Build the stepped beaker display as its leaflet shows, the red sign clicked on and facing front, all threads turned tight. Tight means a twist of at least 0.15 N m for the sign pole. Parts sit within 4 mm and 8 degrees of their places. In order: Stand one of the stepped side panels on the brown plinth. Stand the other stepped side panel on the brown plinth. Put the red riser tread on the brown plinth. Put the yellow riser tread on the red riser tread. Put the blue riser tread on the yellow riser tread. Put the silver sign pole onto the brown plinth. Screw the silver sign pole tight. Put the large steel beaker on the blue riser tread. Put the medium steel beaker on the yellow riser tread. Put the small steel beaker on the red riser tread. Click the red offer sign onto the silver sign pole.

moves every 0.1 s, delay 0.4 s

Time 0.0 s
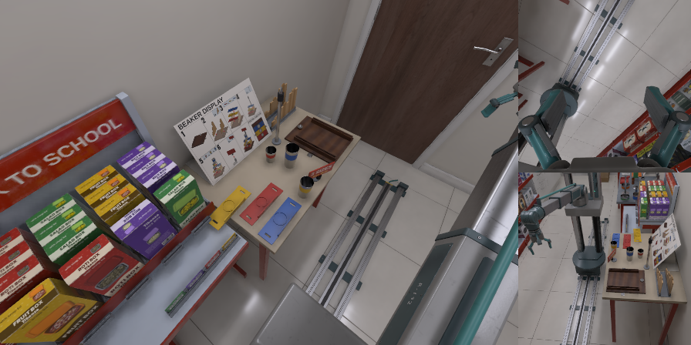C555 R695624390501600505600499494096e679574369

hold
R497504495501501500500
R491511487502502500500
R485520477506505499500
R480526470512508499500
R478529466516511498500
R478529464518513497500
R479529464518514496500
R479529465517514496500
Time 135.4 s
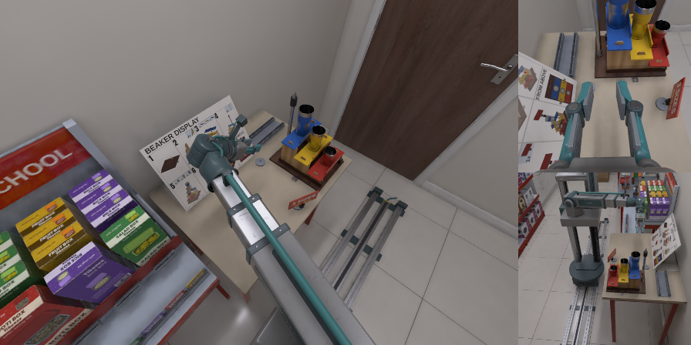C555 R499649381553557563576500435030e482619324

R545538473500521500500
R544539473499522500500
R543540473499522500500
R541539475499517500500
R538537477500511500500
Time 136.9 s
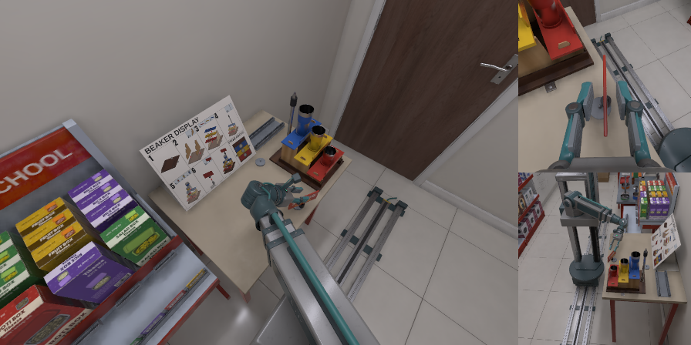C555 R542687355575557534541500409030e510650313

R514529506
R511525505
R509519503
R505510502
R502504501
hold
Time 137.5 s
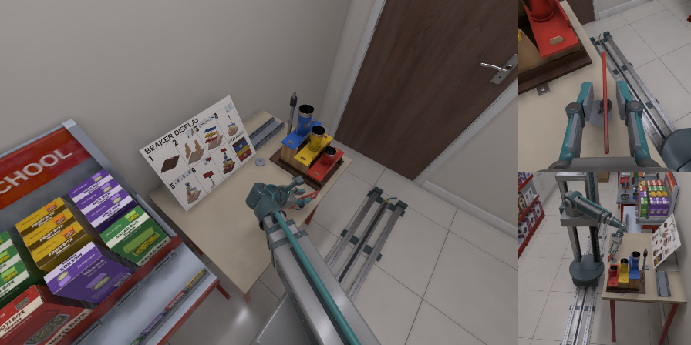C555 R546695357575557533540500408030e513656316

R500500500500500501470
hold
hold
hold
hold
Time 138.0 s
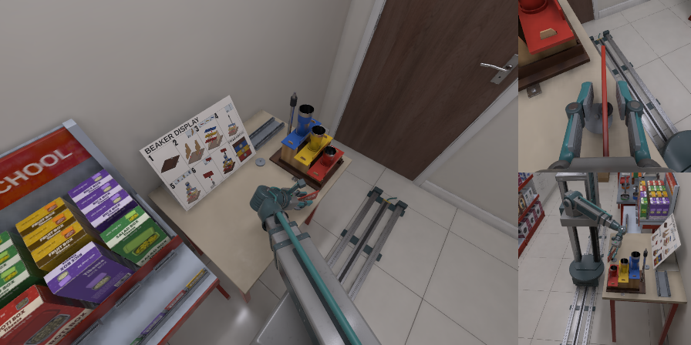C555 R549700358575558533540500408030e515660317

hold
hold
hold
hold
hold
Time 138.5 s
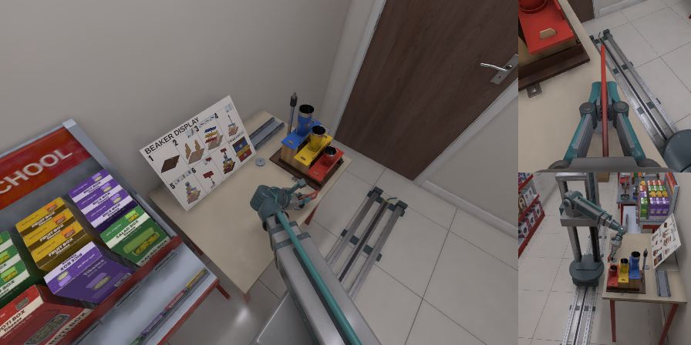C555 R549700358575558533540500408004e515660317

R500493500
R500486500
R500478500
R500474501
R500466509
R501458518
R501451527
R501448532
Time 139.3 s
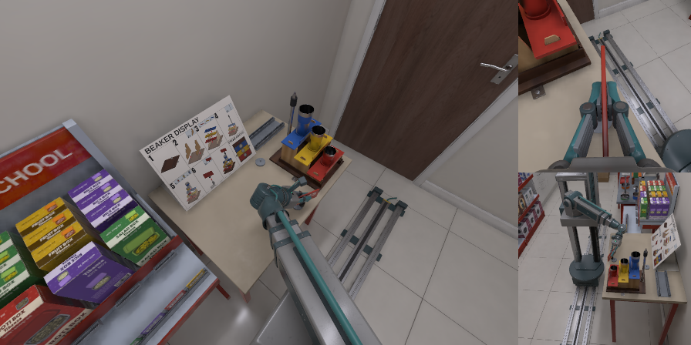C555 R549696358574558533540500408004e515656317

R500447534
R499447536
R499447537501498499500
R499448539501495499500
R498449540501489499500
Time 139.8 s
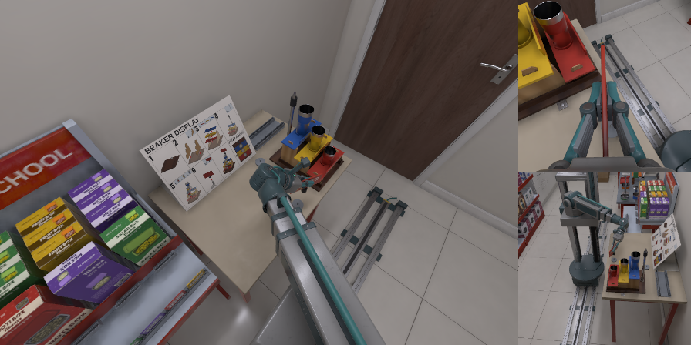C555 R549678366574559532540500408004e515641324

R497450541500483499500
R496451543500480499500
R496452544501479500500
R495454546501479500500
R494456547501480500500
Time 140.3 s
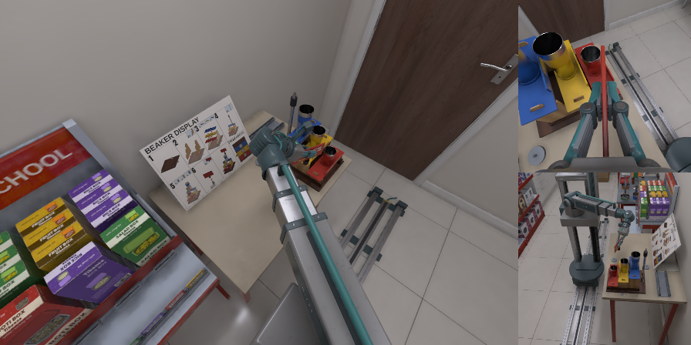C555 R548655382572558537545500411004e515623337

R493458549501485500500
R492460551501490500500
R491464553
R490470554
R489477555
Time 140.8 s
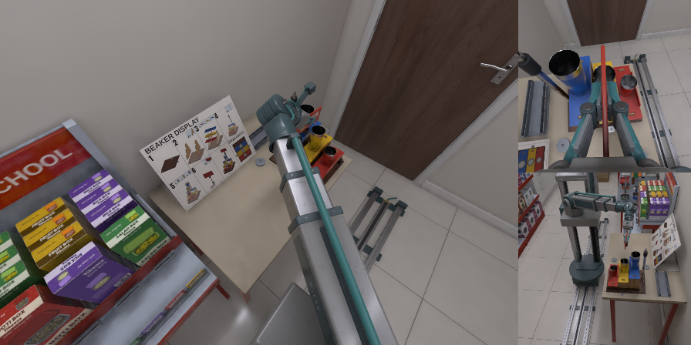C555 R546634402558558557570500428004e519605346

R488484553
R488494545
R490500533
R494503519
R497501508500500500500
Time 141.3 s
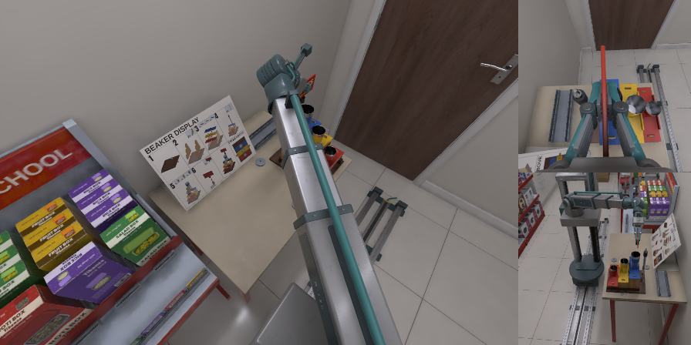C555 R542619425553558562576500435004e518592366

hold
hold
hold
R501504499
R501508499
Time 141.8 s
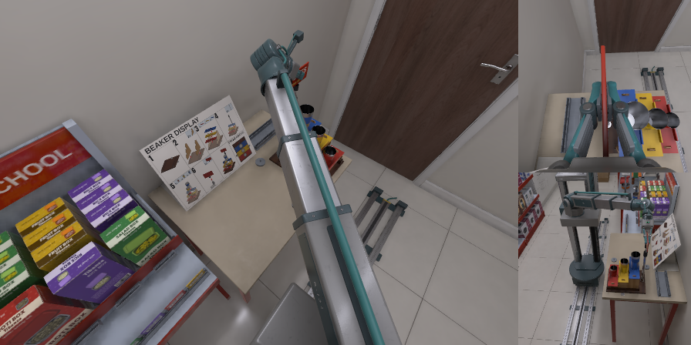C555 R539618438553558562576500435004e514591380

R501511499
R500511500
R500510500
R500509500
R500506500
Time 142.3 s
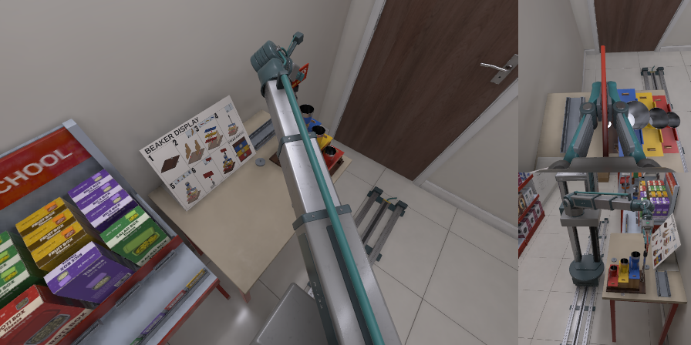C555 R539619438553558562576500435004e514591379

hold
hold
hold
R500503500
R500506500
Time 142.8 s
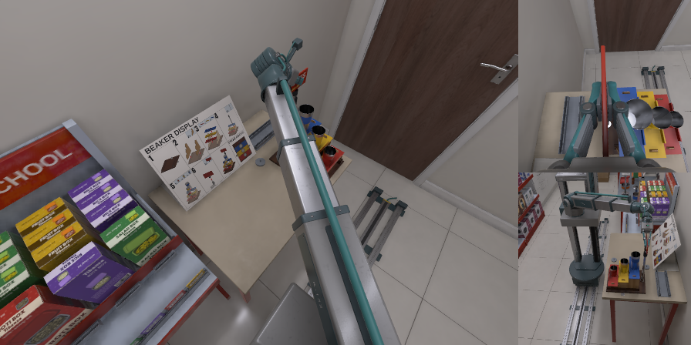C555 R539623438553558562576500435004e514595379

R500508500
R500508500
R500511500
R500512500
R500512500
hold
R500508500
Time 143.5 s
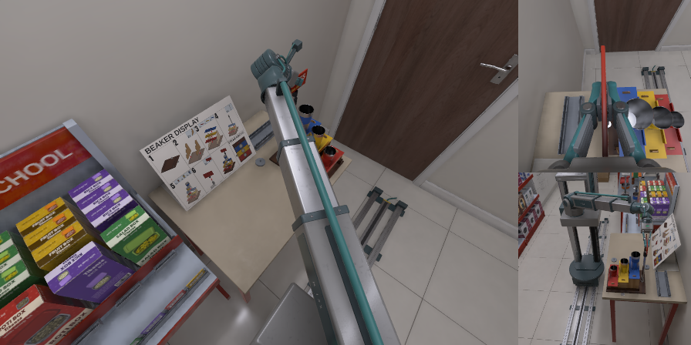C555 R539624439553558562576500435004e514596380

R500504500
R500501500
R500498500
R500497499
hold
R500497499
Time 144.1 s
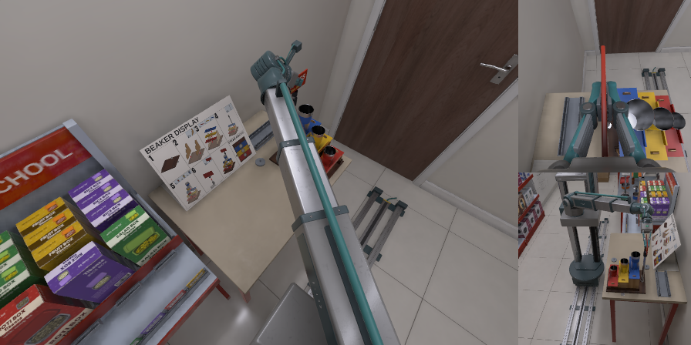C555 R539624439553557563576500435004e514597379

R500497499499500500500
hold
hold
R500498499
R500500499500500500524
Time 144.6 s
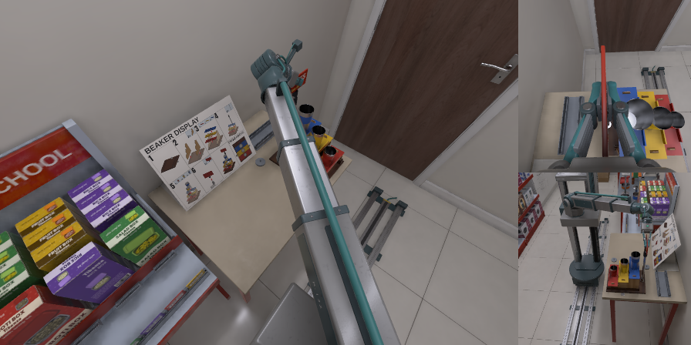C555 R539624438553558562576500435004e514596379

hold
hold
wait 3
R499499499
R497493497
R494484494500500500511
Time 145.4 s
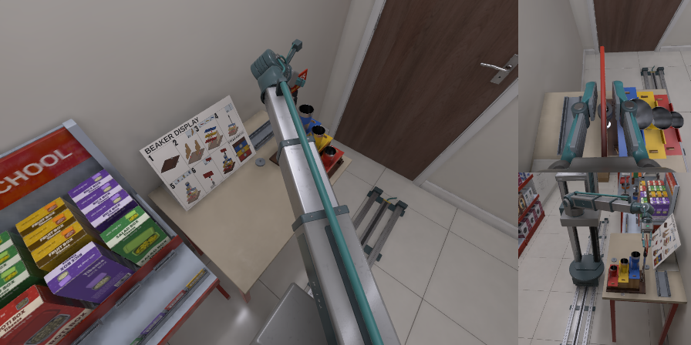C555 R539624438553558562576500435027e514596379

R490471489
R487461484500500500540
R484455482500500500540
R484453481500500500540
R485456483500500500540
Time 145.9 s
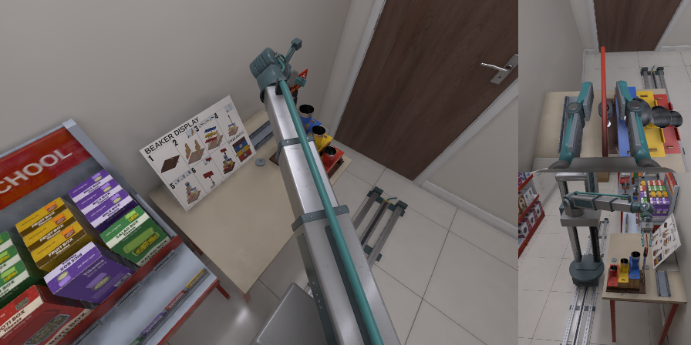C555 R538622437553558562576500435030e513594378

R487461485500500500532
R490470489
R493479492
R497489496
hold
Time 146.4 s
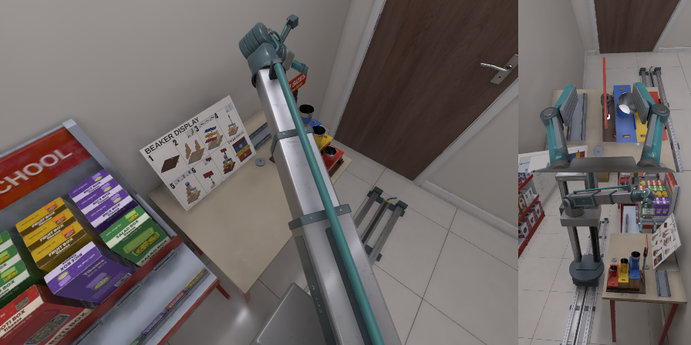C555 R532603430553558562576500435078e508578372

hold
hold
hold
hold
hold
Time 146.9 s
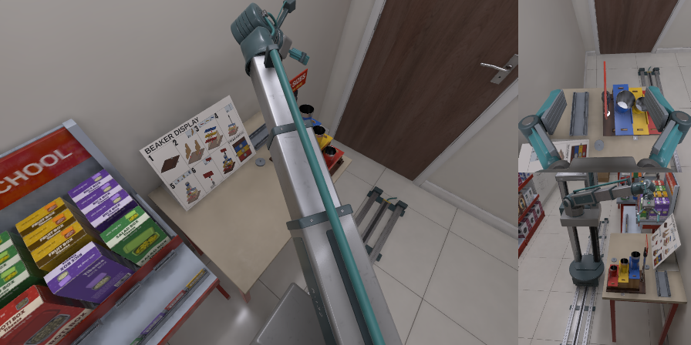C555 R529594427553558562576500435096e505570369

hold
hold
hold
hold
hold
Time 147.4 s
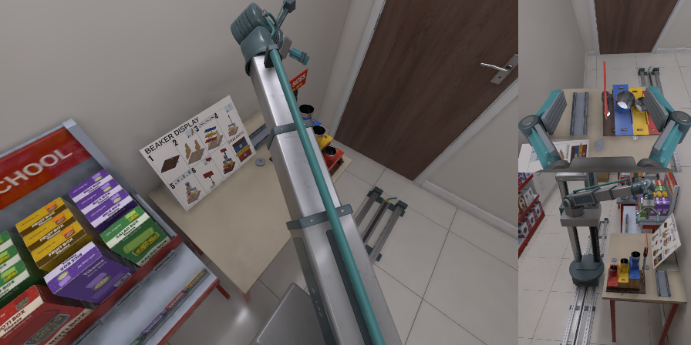C555 R529594427553558562576500435096e505570369

hold
hold
hold
hold
hold
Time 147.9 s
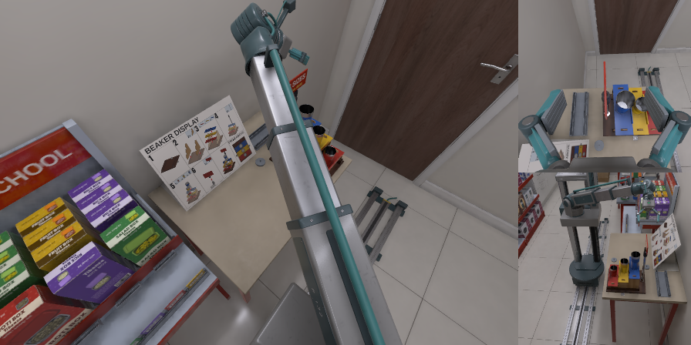C555 R529594427553558562576500435096e505570369

done
